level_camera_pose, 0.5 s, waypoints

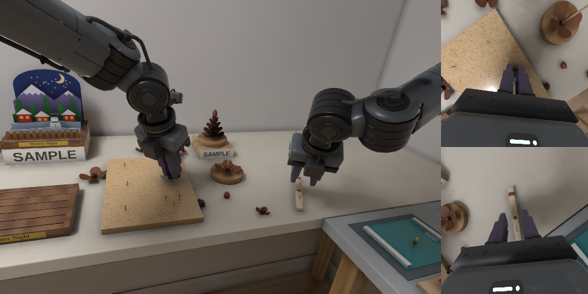R 217 300 549, 11 85 52, 98 0 -20, 32. L -77 311 547, 17 93 33, 90 0 -44, 12. Base. Camera 354, 4 41 91, 100 -10 0
R554575387511585552598500480032 L481578387517593533590500456012 B500500500

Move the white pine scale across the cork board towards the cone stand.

R554578388511585552598500479029 L481579387517593533590500456010
